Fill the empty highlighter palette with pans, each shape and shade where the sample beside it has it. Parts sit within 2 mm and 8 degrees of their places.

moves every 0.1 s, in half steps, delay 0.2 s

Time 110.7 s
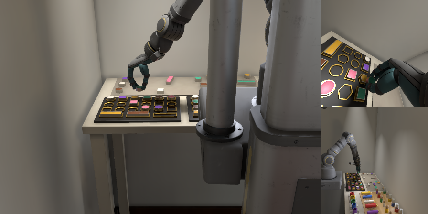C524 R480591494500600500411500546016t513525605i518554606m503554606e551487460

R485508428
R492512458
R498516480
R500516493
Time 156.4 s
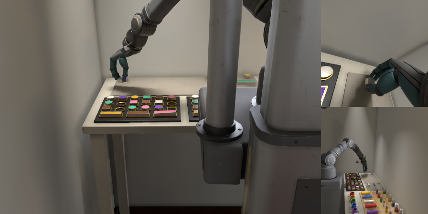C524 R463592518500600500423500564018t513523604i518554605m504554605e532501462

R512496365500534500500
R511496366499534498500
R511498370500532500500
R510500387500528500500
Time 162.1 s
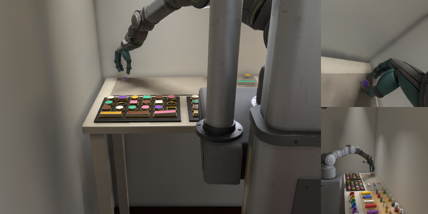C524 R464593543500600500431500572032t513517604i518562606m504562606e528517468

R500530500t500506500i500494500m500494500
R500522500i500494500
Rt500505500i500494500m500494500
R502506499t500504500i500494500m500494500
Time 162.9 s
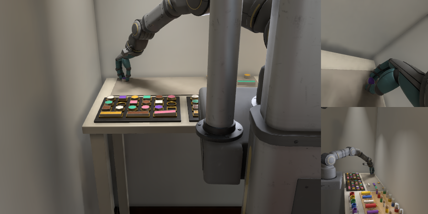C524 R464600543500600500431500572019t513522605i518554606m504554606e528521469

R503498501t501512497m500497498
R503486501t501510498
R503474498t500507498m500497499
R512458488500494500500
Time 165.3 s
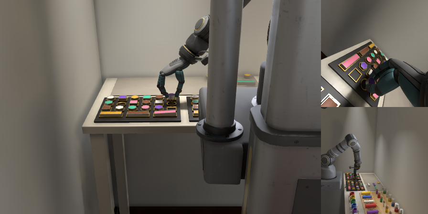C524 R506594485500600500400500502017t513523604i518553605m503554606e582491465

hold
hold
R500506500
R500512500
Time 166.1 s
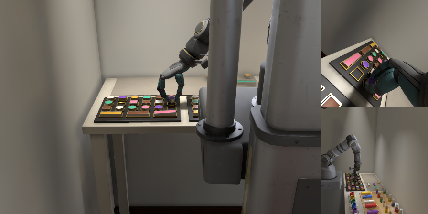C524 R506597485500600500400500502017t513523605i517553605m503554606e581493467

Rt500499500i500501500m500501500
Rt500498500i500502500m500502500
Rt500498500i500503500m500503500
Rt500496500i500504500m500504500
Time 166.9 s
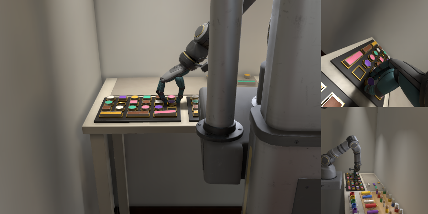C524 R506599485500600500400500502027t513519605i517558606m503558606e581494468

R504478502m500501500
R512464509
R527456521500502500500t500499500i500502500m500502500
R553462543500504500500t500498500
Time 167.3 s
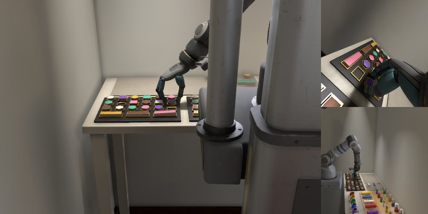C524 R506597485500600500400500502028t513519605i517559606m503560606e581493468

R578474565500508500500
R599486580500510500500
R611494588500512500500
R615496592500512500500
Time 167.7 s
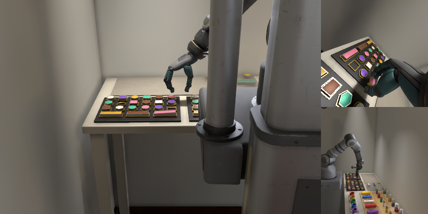C524 R514591492500600500400500505031t513517605i517561606m503562606e586490463

R616498594500512500500
R616500594500512500500
R618500593502512499500
R618500593501512497500
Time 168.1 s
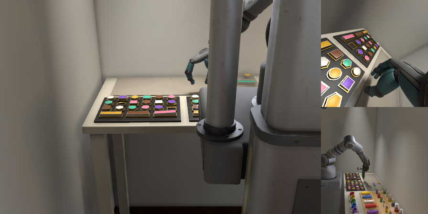C524 R531591507500600500401500511032t513517605i517561606m503562606e596494461

R618500593501512497500
R616500594500512500500
R616500594500512500500
R615500592500512500500
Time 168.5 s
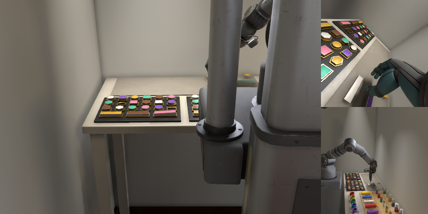C524 R549591521500600500402500518032t513517605i517561606m503562606e602498461

R614500590500512500500
R603502583502510499500
R589504571502510499500
R565506550
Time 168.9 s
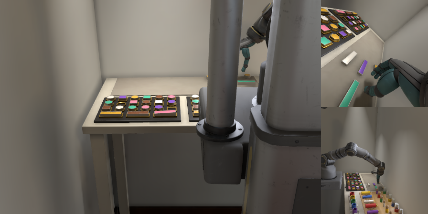C524 R567591536500600499403500524032t513517605i517561606m503562606e605506464

R540508532
R521508515
hold
hold
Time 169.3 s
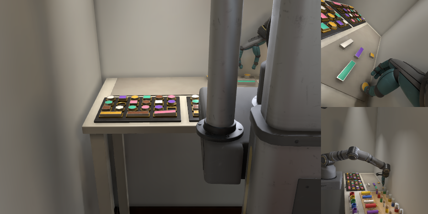C524 R577592544500600500404500527032t513517605i517561606m503562606e605514468

hold
R500500500
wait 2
R499512503
R499524503500502500500
R499536503
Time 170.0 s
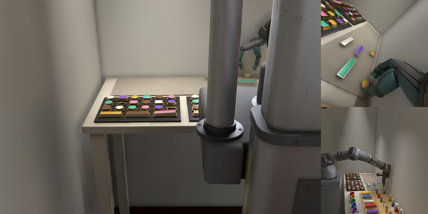C524 R578593545500600500404500527032t513517605i517561606m503562606e605515469

R499538503t500504500i500496500m500496500
R500532500t500506500i500494500m500494500
R500524500t500506500i500494500
Rt500506500i500494500m500494500
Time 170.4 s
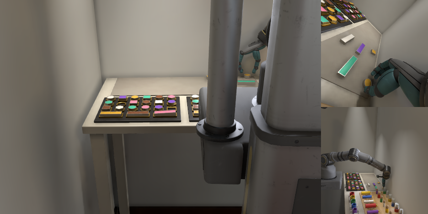C524 R578597545500600500404500528031t513517605i517561606m503561606e604518470

Rt500505500i500494500m500494500
Rt500500499i500498500m500494500
Rt500503499i500497499m500498499
Rt501508498i500495498m500498498
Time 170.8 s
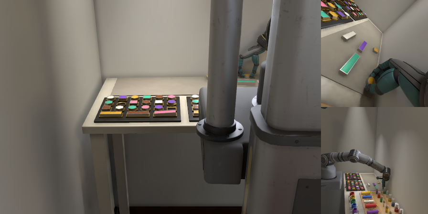C524 R578600545500600500404500528019t513523605i517555606m503555606e604519470

Rt501512497i500494498
R500498500
R500488500i500494498m501496499
R497474499
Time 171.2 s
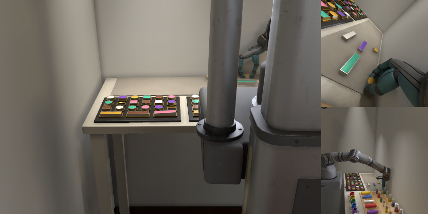C524 R578600545500600500404500528017t513523604i518553605m503554605e605519470

R487458494i499493498
R472450484500502500500t501511497
R442456469500504500500
R412468455500506500500
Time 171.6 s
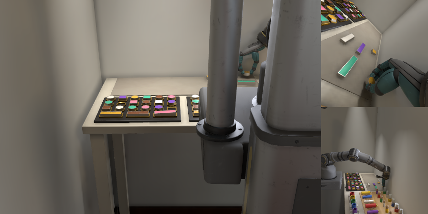C524 R577596545500600500404500528017t513524604i518553605m504554606e605517470

R388482441498506501500i500492498m500495498
R377492434498508501500
R373496431498508501500
R372498430500508500500
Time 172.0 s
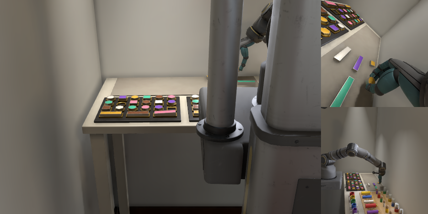C524 R563591538500600500405500531017t513524604i518553605m504554606e603507466

R370498431500508500500
R370500431500508500500
R370500431498508501500
R370500431499508503500
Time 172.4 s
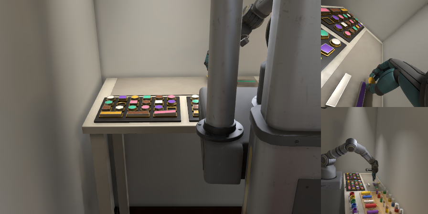C524 R543591527501600500407501536017t513524604i518553606m503554606e598499464

R370500431501508502500
R370500431500510500500
R370498431500510500500
R370498431
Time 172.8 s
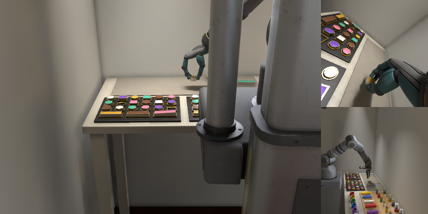C524 R522591516500600500408500540017t513524604i518553606m503554606e588493465

R371498432501508502500
R370498431501508502500
R370498431500510500500
R370498431500508500500
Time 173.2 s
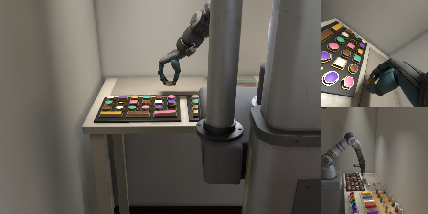C524 R502591505500600500410500544017t513524604i518553606m503554606e573488465

R371496432500508500500
R374498433501508502500
R387500439501508502500
R405504447
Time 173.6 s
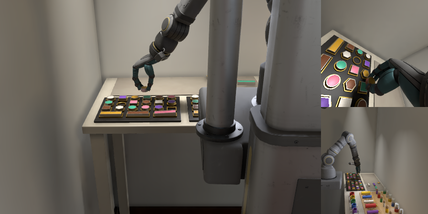C524 R482592495501600499413501549017t513524604i518553606m503554606e553485460

R435508465
R462512479
R485514490
R495514496
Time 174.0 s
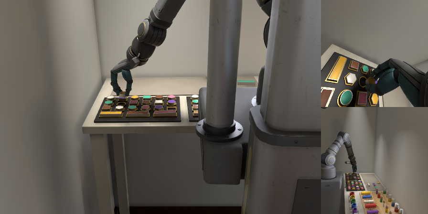C524 R468593487500600500414500551017t513524604i518553606m503554606e537486451

R499512498
hold
hold
R503500501
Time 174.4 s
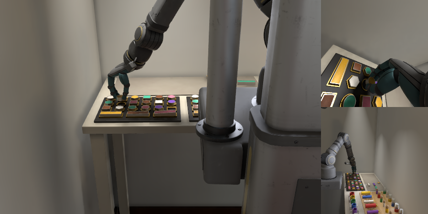C524 R466595486500600500414500551017t513524604i518553606m503554606e535488451

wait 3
R501504502
R502510503
R502516503
R504518502t501508498i499494498m500497499
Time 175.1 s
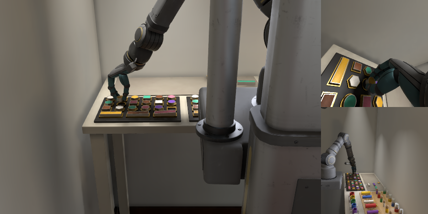C524 R466595486500600500414500551017t513524604i518553606m503554606e535488452

R503514501t500503500i500498500m500499500
R503510501t500499500i500501500m500501500
Rt500499500i500502500
Rt500499500i500502500m500502500
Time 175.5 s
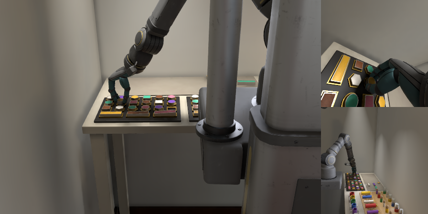C524 R466598486500600500414500551018t513523604i518553606m503554606e534490453

Rt500498500i500503500m500503500
Rt500496500i500503500m500504500
Rt500497500i500504500m500504500
Rt500499500
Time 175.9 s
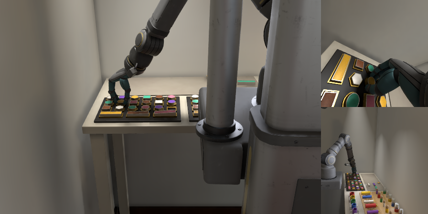C524 R466599486500600500414500551022t513521605i518556606m503556606e534490454

R501496502
R501488502
R504476502
R514464508500498500500
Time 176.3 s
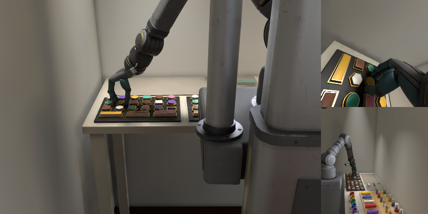C524 R466599486500600500414500551028t512519605i518559606m503560606e534490454

R530456519502494499500t500498500i500501500m500501500
R557462541503486498500i500502500m500502500
R583472560507478496500
R603484576509472495500
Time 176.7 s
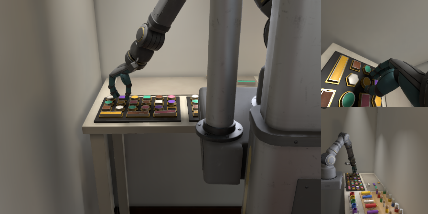C524 R468594487500600500414500550028t513519605i518560606m503560606e537487453

R616492582510468497500t500499500
R621496586510466497500
R625498588511466498500
R626496590511468498500e625534537
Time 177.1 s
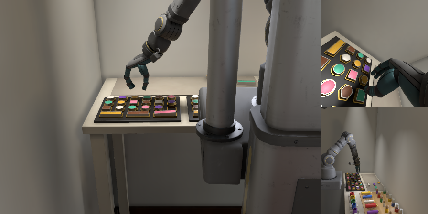C524 R482591498502600504408500538031t512518605i518561606m503562606e552487461

R626498590511468498500
R626498590511468498500
R625498588511468498500
R625500588512466500500
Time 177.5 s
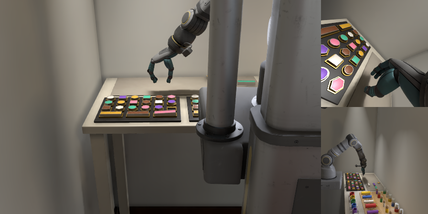C524 R501591512502599510402500521032t512517605i518561606m503562606e572492468

R627500587512466500500
R627500587512466500500
R623500585512468500500
R613504577509472499500
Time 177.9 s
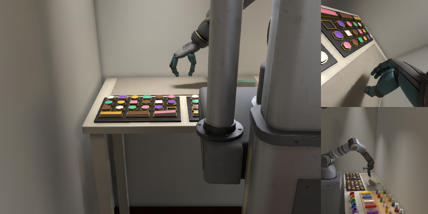C524 R520591526500599517400500503032t512517605i518561606m503562606e587500471

R597506565509476499500
R570508547507482500500
R543508530
R523508514
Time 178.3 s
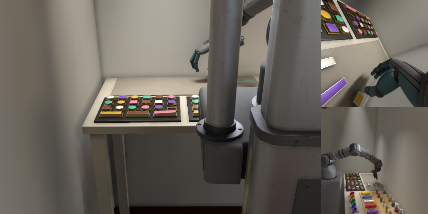C524 R538591539497598522401500486032t512517605i518561606m503562606e595509472

R509508507
R504504502
hold
hold
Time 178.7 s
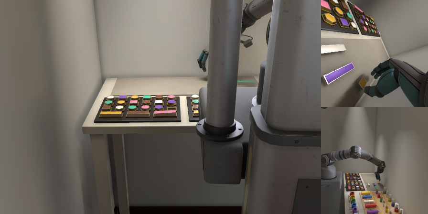C524 R543592543495597524402500481032t512517605i518561606m503562606e596513473

R500512500500498500500
R500524500
R500536500
R500538500t500504500i500495500m500496500
